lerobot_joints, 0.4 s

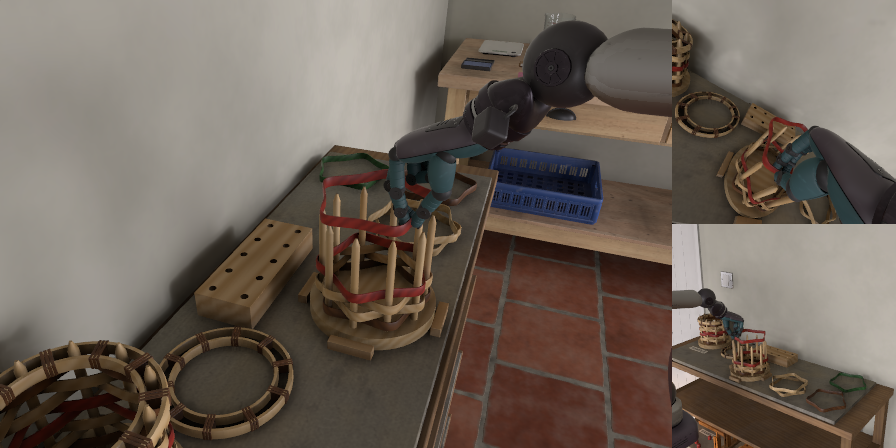R joints -94 36 -106 108 42 43 -11, 505 83 199, 9 -2 -100, 98 -20 9, 0, tips 15 41 123, 24 51 125, 7 52 125, -10 43 56, -22 42 51. Torso joints 582. Base. Camera 390 637 525, 31 -80 -52, -93 -36 1
{"j1.pos": -94.4, "j2.pos": 36.3, "j3.pos": -106.1, "j4.pos": 108.2, "j5.pos": 42.3, "j6.pos": 42.9, "j7.pos": -11.1, "grip.pos": 0, "thumb_x.pos": 15.0, "thumb_y.pos": 40.5, "thumb_z.pos": 123.3, "index_x.pos": 23.6, "index_y.pos": 50.9, "index_z.pos": 125.4, "middle_x.pos": 6.8, "middle_y.pos": 52.4, "middle_z.pos": 124.6, "ring_x.pos": -10.1, "ring_y.pos": 43.2, "ring_z.pos": 55.8, "little_x.pos": -22.0, "little_y.pos": 42.2, "little_z.pos": 51.0, "t1.pos": 581.8, "forward.pos": 0.0, "left.pos": 0.0, "turn_left.pos": 0.0}

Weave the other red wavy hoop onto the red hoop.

{"j1.pos": -95.2, "j2.pos": 36.7, "j3.pos": -106.4, "j4.pos": 108.5, "j5.pos": 42.4, "j6.pos": 43.1, "j7.pos": -10.8, "grip.pos": 0, "thumb_x.pos": 21.0, "thumb_y.pos": 76.5, "thumb_z.pos": 102.3, "index_x.pos": 17.8, "index_y.pos": 29.8, "index_z.pos": 114.4, "middle_x.pos": 4.2, "middle_y.pos": 34.3, "middle_z.pos": 113.5, "ring_x.pos": -10.2, "ring_y.pos": 43.4, "ring_z.pos": 55.5, "little_x.pos": -21.6, "little_y.pos": 42.2, "little_z.pos": 51.2, "t1.pos": 581.8, "forward.pos": 0.0, "left.pos": 0.0, "turn_left.pos": 0.0}
